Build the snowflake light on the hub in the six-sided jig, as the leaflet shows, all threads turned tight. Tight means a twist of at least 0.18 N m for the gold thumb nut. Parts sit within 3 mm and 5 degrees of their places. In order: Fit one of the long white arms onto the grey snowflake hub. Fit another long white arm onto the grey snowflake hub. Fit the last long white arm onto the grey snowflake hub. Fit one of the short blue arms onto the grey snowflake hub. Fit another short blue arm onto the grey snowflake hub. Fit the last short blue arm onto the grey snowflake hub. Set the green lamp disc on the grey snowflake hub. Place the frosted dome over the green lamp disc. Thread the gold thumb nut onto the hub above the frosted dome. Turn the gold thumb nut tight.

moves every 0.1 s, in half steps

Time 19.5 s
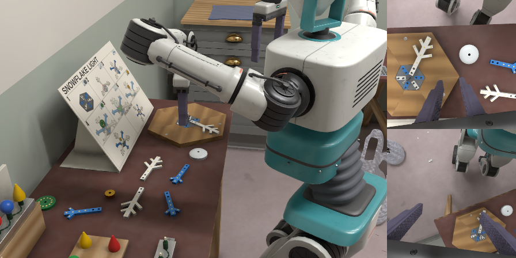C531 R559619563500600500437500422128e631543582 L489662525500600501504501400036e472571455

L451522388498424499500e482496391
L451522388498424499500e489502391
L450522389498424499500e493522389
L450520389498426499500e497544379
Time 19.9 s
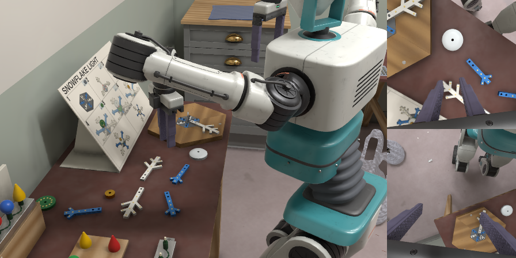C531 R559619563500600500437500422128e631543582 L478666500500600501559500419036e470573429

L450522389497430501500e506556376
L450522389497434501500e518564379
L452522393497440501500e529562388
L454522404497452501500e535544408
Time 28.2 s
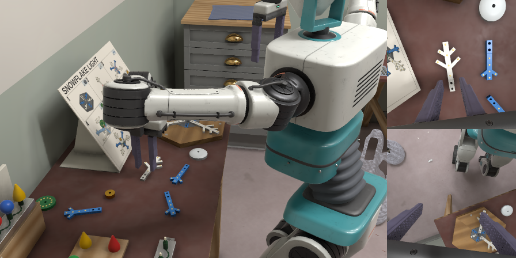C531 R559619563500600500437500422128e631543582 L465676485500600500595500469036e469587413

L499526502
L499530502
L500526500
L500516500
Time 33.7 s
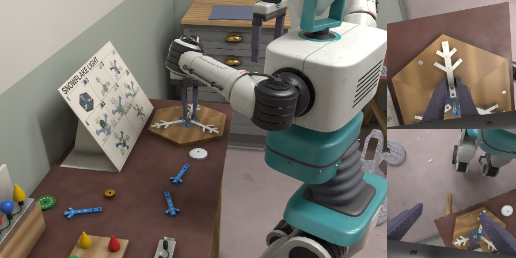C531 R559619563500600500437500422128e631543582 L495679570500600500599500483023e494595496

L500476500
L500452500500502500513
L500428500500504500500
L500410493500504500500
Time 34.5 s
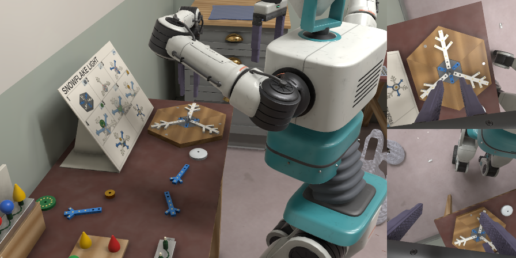C531 R559619563500600500437500422128e631543582 L495653555499600501597501476036e485578484

L496526388498508499500e441484407
L496536388498508499500e450492408
L496538388498510499500e457500408
L496540388498510499500
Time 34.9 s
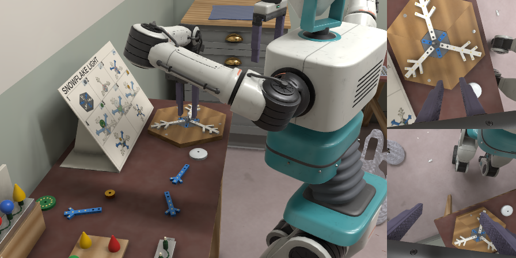C531 R559619563500600500437500422128e631543582 L494660531499600501595501469036e473576463

L496538388498508499500
L495536390498508499500
L495538390498508499500
L497538394497508498500
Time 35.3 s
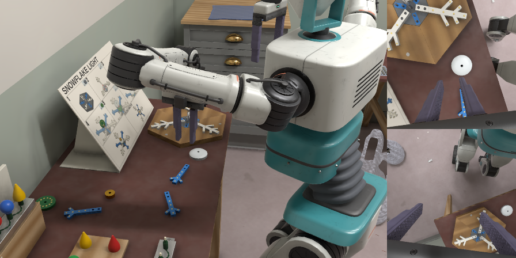C531 R559619563500600500437500422128e631543582 L493669506500600501593501463036e468579441

L498534406498506499500e496514417
L498532425
L498528451497502501500
L497524475
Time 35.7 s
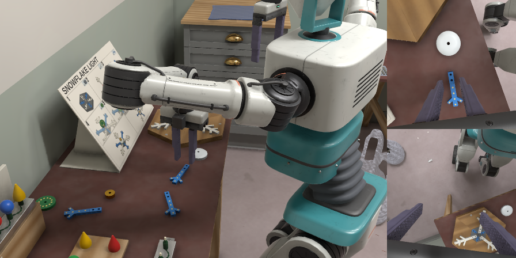C531 R559618563500600500437500422128e631543582 L493675492500600501592500461036e467583426

L499514490
hold
L500500500
hold
L498502499
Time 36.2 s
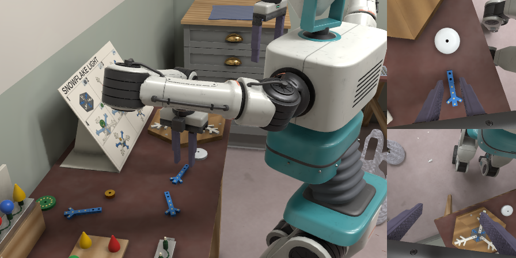C531 R559619563500600500437500422128e631543582 L493676491500600500592500460036e467584425

L497514498
L496526495500498500500
L496528495
L498524499
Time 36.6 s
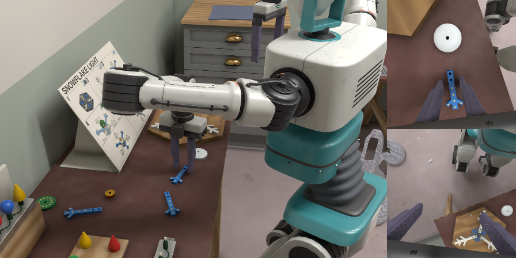C531 R559619563500600500437500422128e631543582 L492681490500600500592500461036e467586425

L500516500
L500506500500500500464
hold
hold
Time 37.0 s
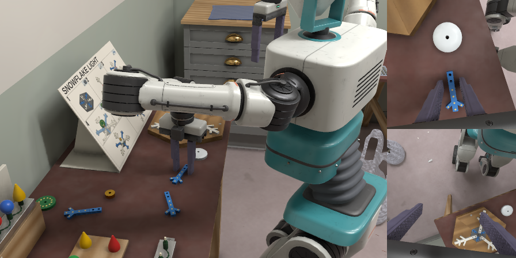C531 R559618563500600500437500422128e631543582 L492683490500600500592500461036e466587426

hold
hold
hold
L500494500
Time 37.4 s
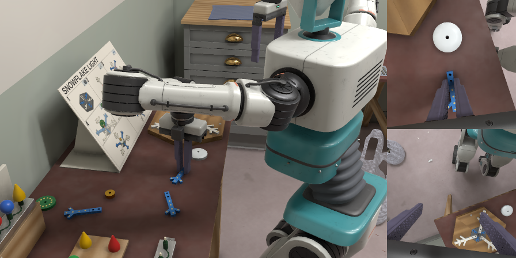C531 R559619563500600500437500422128e631543582 L492683490500600500592500461013e466587426

L501478503
L500460512500498500500
L500452540500494500500
L501458572500492500500e499470564
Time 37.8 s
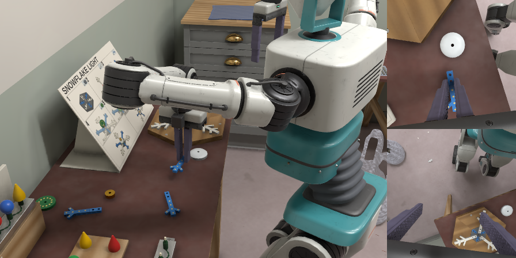C531 R559618563500600500437500422128e631543582 L492674496500600500593500464013e467584428

L501474595500488500500e503478592
L502490608500486500500e507492604
L501498613501486498500e513502606
L500500614503484499500
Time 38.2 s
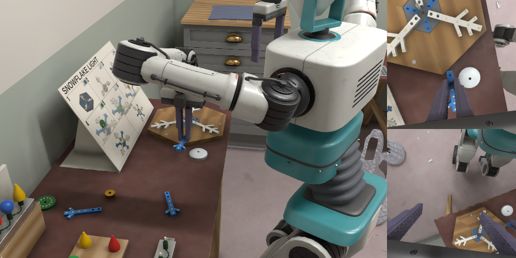C531 R559618563500600500437500422128e631543582 L492672517500600499596499472013e468581450

L501502613502484501500
L501502610502486501500
L499506597502490501500
L499508580503492502500
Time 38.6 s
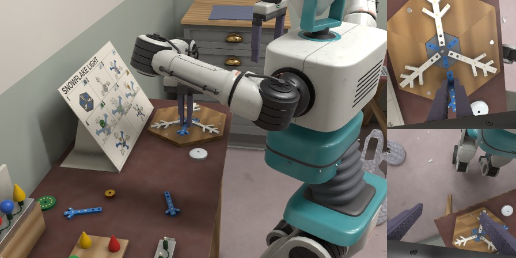C531 R559619563500600500437500422128e631543582 L493673543501600499599499483013e475585471

L499512554
L498514529502498501500
L497510512
hold
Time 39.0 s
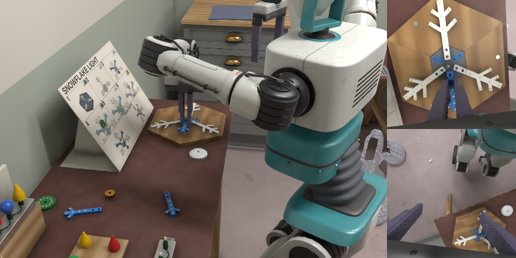C531 R559619563500600500437500422128e631543582 L492675549500600500599500485013e478588478

hold
hold
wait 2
L500504500
L500510500
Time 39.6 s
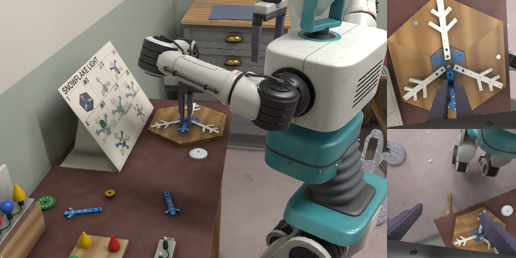C531 R559619563500600500437500422128e631543582 L492675549500600500599500485013e478588478

L500512500
L500512500
L500510500
L500510500
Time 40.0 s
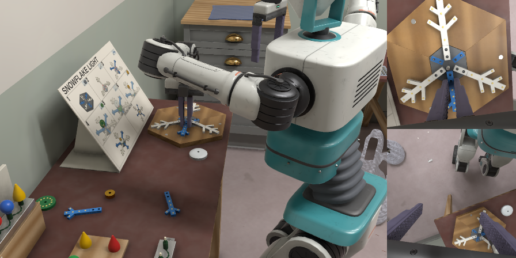C531 R559619563500600500437500422128e631543582 L492678549500600500599500485013e478589478

L500508500
hold
hold
L500502500500500500510
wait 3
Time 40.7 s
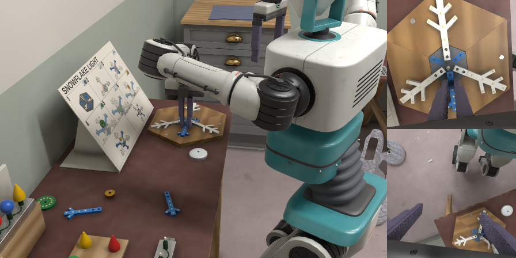C531 R559619563500600500437500422128e631543582 L492679549500600500599500485020e478590478

hold
hold
L500490500
L500468500
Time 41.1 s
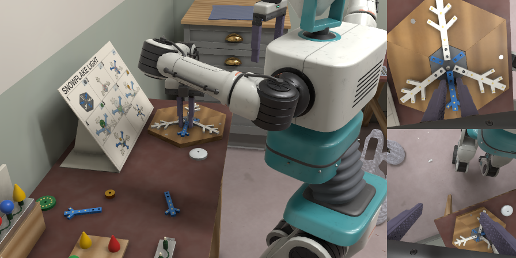C531 R559619563500600500437500422128e631543582 L492678549500600500599500485023e478589478

L497446486500496500513
L495436456500492500500
L491444425500490500500
L489470398498488499500e467462407
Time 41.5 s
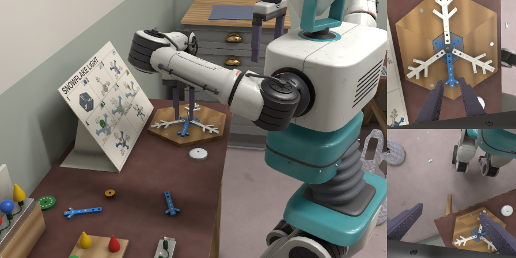C531 R559619563500600500437500422128e631543582 L491665537499600501600501491036e474581468

L488498381498486499500
L487512375498484499500
L487516375498482499500
L487516373498482499500
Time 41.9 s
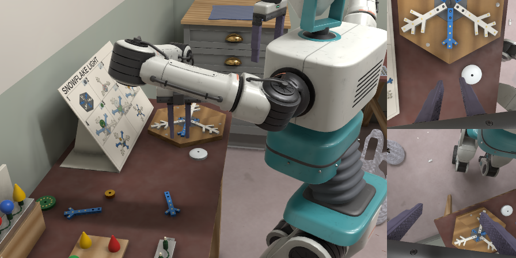C531 R559619563500600500437500422128e631543582 L488667510500600501600500504036e468578443

L486516374498482499500
L487516375498482499500e509514375
L487516375497484501500e520522373
L487516375497484501500e533534367
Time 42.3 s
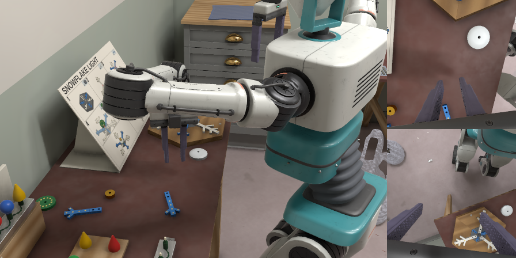C531 R559619563500600500437500422128e631543582 L486670482500600501599500517036e470582414

L487518380498486499500e548544367
L489520391498488499500e557558382
L491522411497492501500e556554405
L493522441497496501500e540536445
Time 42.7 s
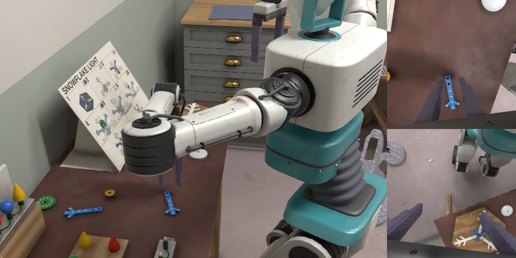C531 R559619563500600500437500422128e631543582 L484674461500600501597500524036e482594387

L496518469
L497510486
L498504496
hold
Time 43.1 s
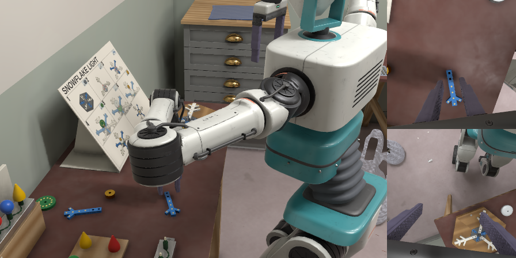C531 R559618563500600500437500422128e631543582 L483676458500600501597500525036e485596384

hold
L498514496498498499500
L497526493
L498530496500498500500
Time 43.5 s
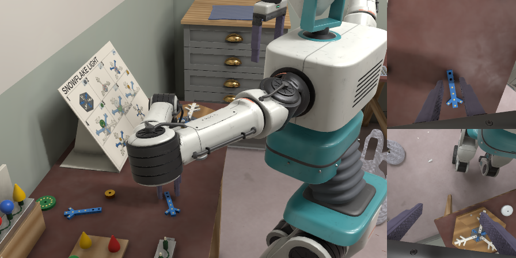C531 R559619563500600500437500422128e631543582 L483679458501600500597500525036e485597384

L499526497
L500516500
L500506500500500500464
hold
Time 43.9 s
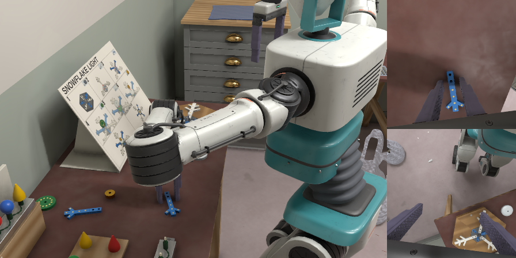C531 R559619563500600500437500422128e631543582 L483683457500600500597500526036e484597385

hold
hold
hold
hold
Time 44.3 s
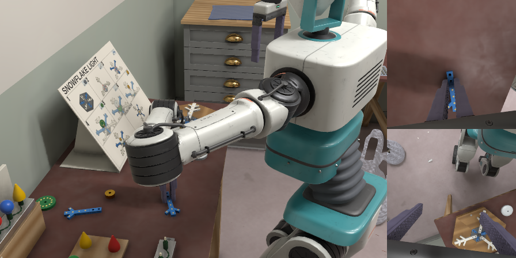C531 R559619563500600500437500422128e631543582 L483683457500600500597500526013e484597385

L499496502
L501478503500498500500
L503460509500494500500
L513448535500486500500
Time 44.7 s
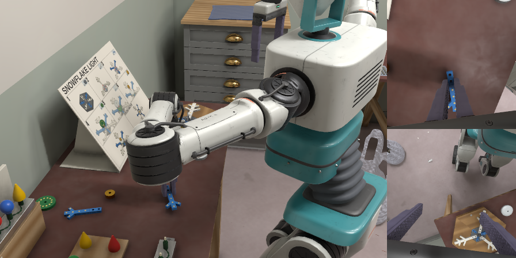C531 R559618563500600500437500422128e631543582 L483677459500600500595500530013e484596385

L525444561500476500500
L533456585500468500500
L540470601500462500500
L541478607501458498500
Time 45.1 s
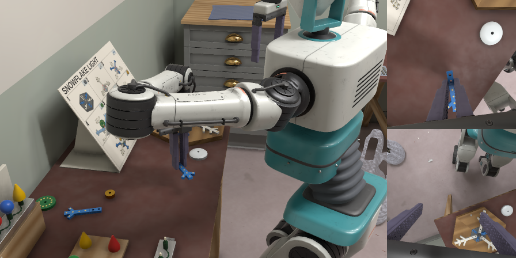C531 R559619563500600500437500422128e631543582 L491668479499600499585501553013e472587405

L542480608501454498500
L542482608501452498500
L542482608503450499500
L542482608502448501500
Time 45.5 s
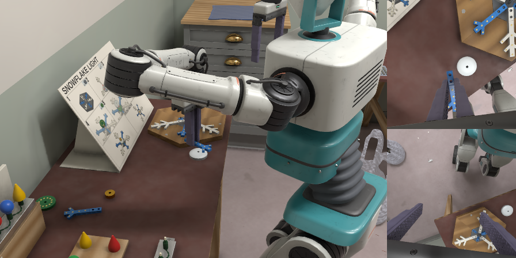C531 R559619563500600500437500422128e631543582 L500664503500600499560501580013e467580434

L540480609502448501500
L538480608503448499500
L535482608503448499500e535482605
L524482611500448500500
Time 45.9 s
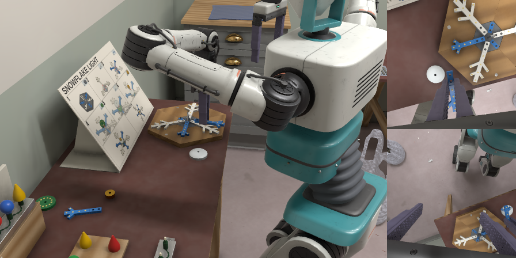C531 R559618563500600500437500422128e631543582 L508659527500600499523501597013e472576460

L512480615502450501500
L495482615503452499500
L483490612503454499500
L475516603502458501500
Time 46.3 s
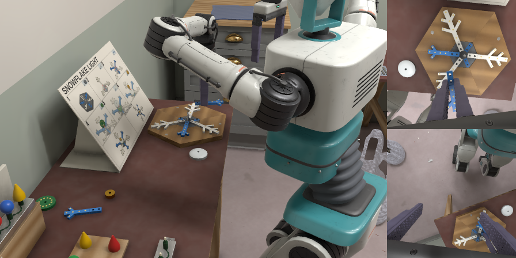C531 R559618563500600500437500422128e631543582 L507656552501600499487501599013e483577480

L473546590501462503500
L479568558503468502500
L488576526503476502500
L491562506502486501500
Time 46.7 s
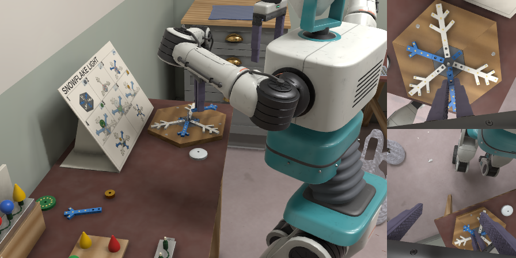C531 R559619563500600500437500422128e631543582 L504669563500600500467500594013e489586491

L496542500502492501500
L498520499
L498506499
hold
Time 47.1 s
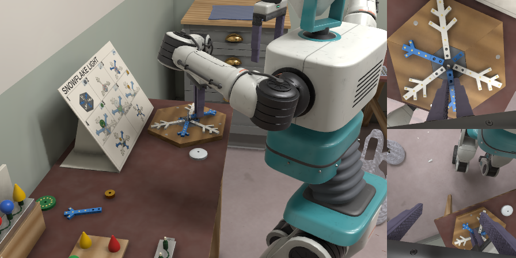C531 R559618563500600500437500422128e631543582 L504675563500600500463500593013e489589491

hold
hold
L500504500
L500510500
L500512500
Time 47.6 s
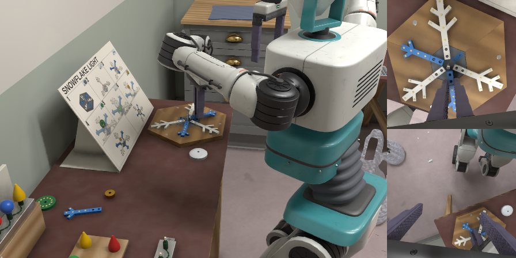C531 R559619563500600500437500422128e631543582 L504676563500600500464500593013e489590492

L500510500
L500510500
L500512500
L500508500
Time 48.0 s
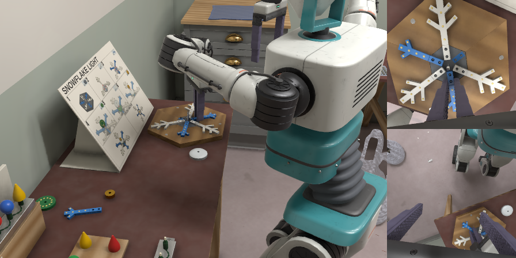C531 R559618563500600500437500422128e631543582 L504678563500600500464500593013e489591492

hold
L500502500
hold
L500502500500502500510
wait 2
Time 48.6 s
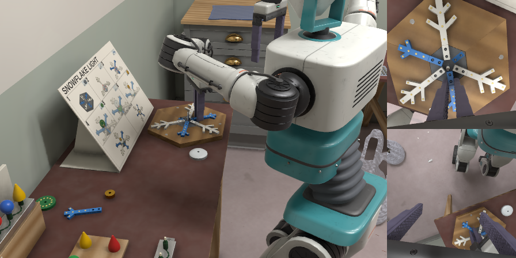C531 R559619563500600500437500422128e631543582 L504678563500600500464500593013e489591492

hold
hold
hold
hold
L500482500500502500500
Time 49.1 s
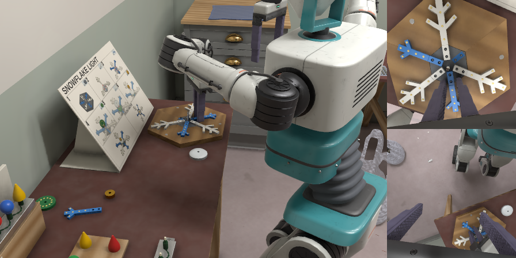C531 R559618563500600500437500422128e631543582 L504679563500600500464500593023e489591492

L498460499500506500513
L494434491500520500500
L488414478498538499500
L470424450498554499500
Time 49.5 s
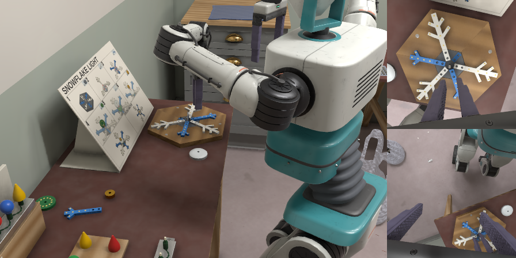C531 R559619563500600500437500422128e631543582 L501663560500600500485500599034e487584488

L451452421500566500500
L439482402500572500500
L435502397500576500500
L437514395498582499500
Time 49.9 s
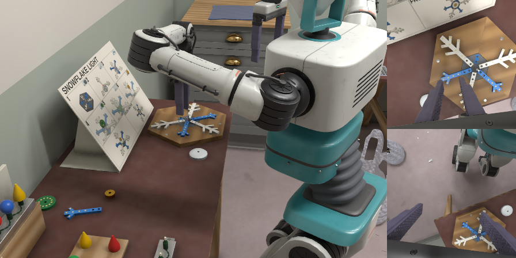C531 R559619563500600500437500422128e631543582 L488659538500600501541499591036e474581468

L437518395498586499500
L437518395497590501500e469514397
L437516395497592501500e479510396
L437514398500594500500e487514394
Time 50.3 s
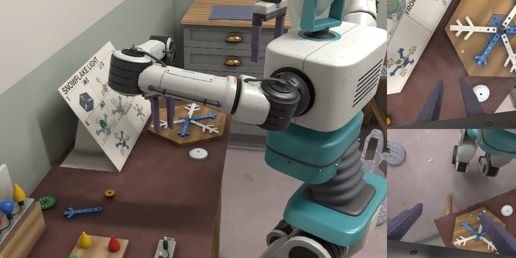C531 R559618563500600500437500422128e631543582 L474663515500600500590500544036e467584444

L435514397500594500500
L437516395497594501500
L435516397499594502500
L437514398499592502500
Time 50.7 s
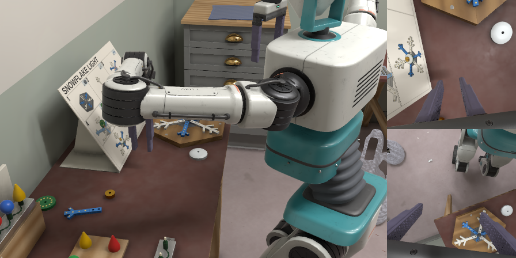C531 R559619563500600500437500422128e631543582 L460666491500600501597500475036e467589420

L437514395497590501500
L437516395497586501500e527514420
L435516397500582500500e531512425
L434514399500578500500e531512437
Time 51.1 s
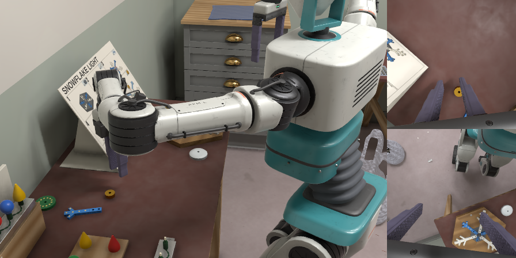C531 R559618563500600500437500422128e631543582 L446670468501600501562500422036e474593401

L437516398499572502500
L442516406499562502500
L449516417497550501500
L462518440497534501500
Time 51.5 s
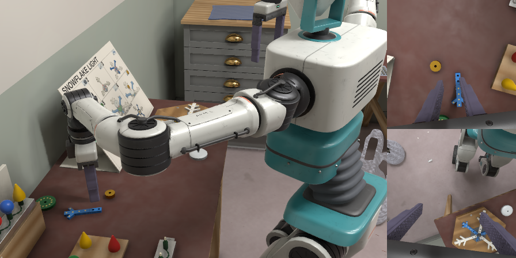C531 R559618563500600500437500422128e631543582 L435673450501600501527500404036e480596390

L478522464499520502500
L489516484
hold
L500500500
hold
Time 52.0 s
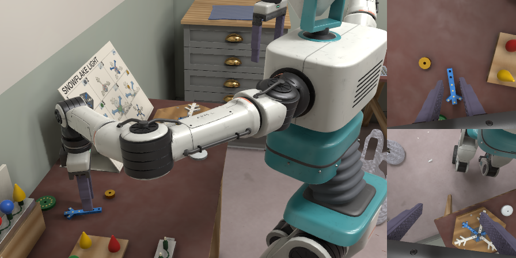C531 R559618563500600500437500422128e631543582 L432676445500600500519500402036e481597389

hold
L500510500
L502524501
L502530501
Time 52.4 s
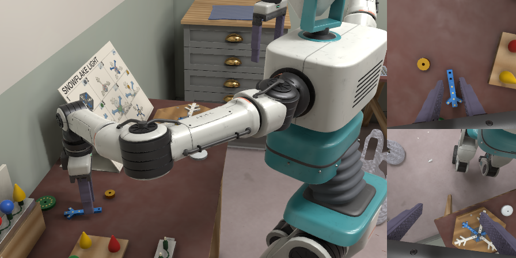C531 R559619563500600500437500422128e631543582 L432679445500600500519500402036e481597389

L499528502
L500518500
L500508500500500500464
hold
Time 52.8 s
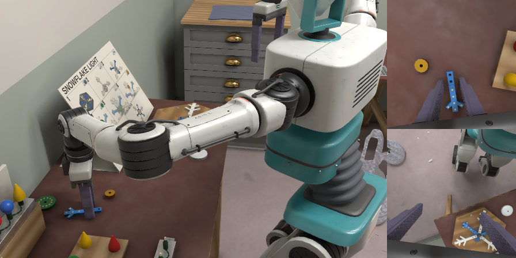C531 R559618563500600500437500422128e631543582 L432683445500600500519500402036e480598390

hold
hold
hold
hold
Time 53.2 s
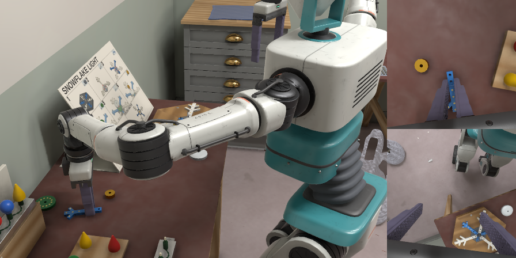C531 R559619563500600500437500422128e631543582 L432683445500600500519500402013e480598390

hold
L502484501500502500500
L505460503
L524446522500506500500
